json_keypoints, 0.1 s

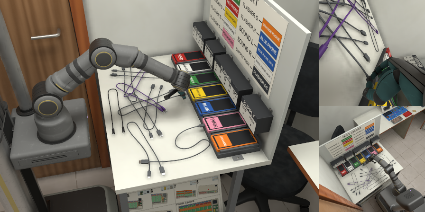R 600 111 832, 34 6 -94, -2 100 5, 2, tips 15 28 90, 15 49 91, 6 38 53. Base. Camera 253 -997 1760, 16 74 -65, 97 -22 -1
{"arm": {"points": [559.6, 103.7, 945.1, 600.4, 99.5, 831.8, 600.0, 121.8, 833.0], "thumb": [14.9, 28.4, 90.2], "index": [15.3, 49.1, 91.0], "middle": [5.5, 37.7, 52.8]}, "base": [0.0, 0.0, 0.000]}

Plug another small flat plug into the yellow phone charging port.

{"arm": {"points": [565.9, 103.1, 940.3, 606.9, 99.8, 827.1, 606.6, 120.1, 828.2], "thumb": [15.5, 35.4, 87.2], "index": [16.3, 42.8, 87.3], "middle": [5.5, 37.7, 52.7]}}
